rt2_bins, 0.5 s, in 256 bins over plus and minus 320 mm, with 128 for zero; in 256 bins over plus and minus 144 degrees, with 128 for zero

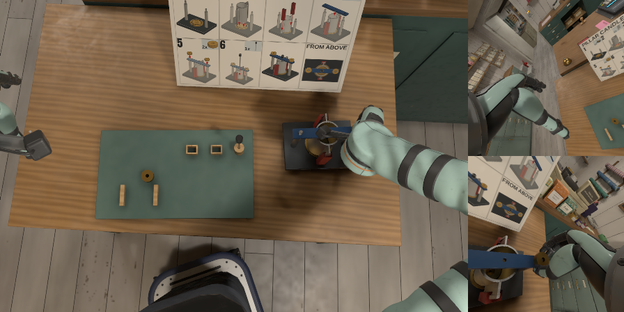R 374 -509 999, 0 1 -100, 59 -81 0, 24, tips 13 21 104, 20 57 105, 6 58 105. L 467 30 1350, 0 0 -100, -100 0 0, 81, tips 13 10 103, 18 -89 104, 3 -90 105. Base. Camera 226 -174 1829, 21 -7 -98, -32 -95 0

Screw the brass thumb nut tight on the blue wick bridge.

0 128 128 128 128 128 75 228 128 130 128 128 128 128 128 127 128 128 128 128 128 128 128 0 128 128 128 128 128 128 128 128 128 128 128 128
